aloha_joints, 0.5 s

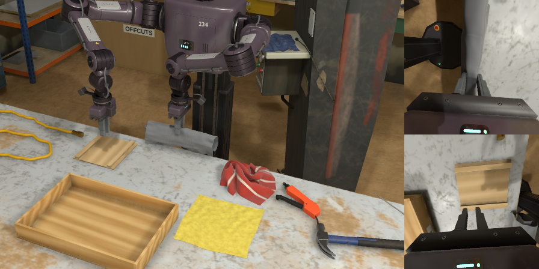R joints 106 44 -121 104 -69 7 58, 470 -221 131, 0 0 -100, -100 0 0, 18. L joints 93 9 -111 121 -71 -8 110, 281 1 90, 1 0 -100, 100 0 1, 23. Torso joints 761. Base. Camera 1834 669 1114, -80 -29 -53, -37 93 3
[1.621, 0.157, -1.934, 2.105, -1.242, -0.143, 1.914, 0.21, 1.858, 0.776, -2.107, 1.819, -1.202, 0.114, 1.011, 0.16, 0.761, 0.000, 0.000, 0.000]

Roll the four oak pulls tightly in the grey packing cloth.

[1.627, 0.171, -1.931, 2.076, -1.239, -0.126, 1.872, 0.19, 1.858, 0.777, -2.107, 1.819, -1.202, 0.114, 1.011, 0.16, 0.761, 0.000, 0.000, 0.000]
